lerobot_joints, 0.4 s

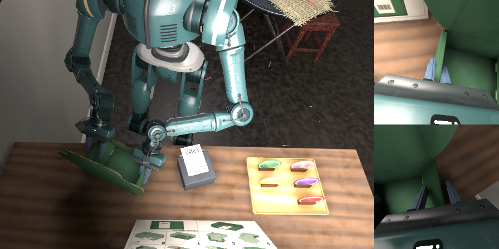R joints 21 22 -48 109 -2 -83 55, 482 -113 57, 64 -6 -77, -9 -100 0, 46. L joints 35 28 -65 100 10 -69 60, 510 93 27, 63 -6 -78, -10 -99 0, 9. Torso joints 428. Base. Camera 755 300 939, -50 -12 -86, -30 95 5
{"right_j1.pos": 20.5, "right_j2.pos": 21.7, "right_j3.pos": -47.6, "right_j4.pos": 109.2, "right_j5.pos": -2.3, "right_j6.pos": -83.1, "right_j7.pos": 55.5, "right_grip.pos": 42, "left_j1.pos": 35.0, "left_j2.pos": 28.2, "left_j3.pos": -64.8, "left_j4.pos": 99.9, "left_j5.pos": 10.1, "left_j6.pos": -69.4, "left_j7.pos": 60.0, "left_grip.pos": 8, "t1.pos": 427.9, "forward.pos": 0.0, "left.pos": 0.0, "turn_left.pos": 0.0}

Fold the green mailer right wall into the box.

{"right_j1.pos": 19.3, "right_j2.pos": 22.9, "right_j3.pos": -47.5, "right_j4.pos": 107.2, "right_j5.pos": -2.5, "right_j6.pos": -80.0, "right_j7.pos": 55.6, "right_grip.pos": 8, "left_j1.pos": 34.3, "left_j2.pos": 28.7, "left_j3.pos": -65.3, "left_j4.pos": 99.7, "left_j5.pos": 8.5, "left_j6.pos": -67.7, "left_j7.pos": 60.3, "left_grip.pos": 5, "t1.pos": 427.3, "forward.pos": 0.0, "left.pos": -0.1, "turn_left.pos": 0.0}
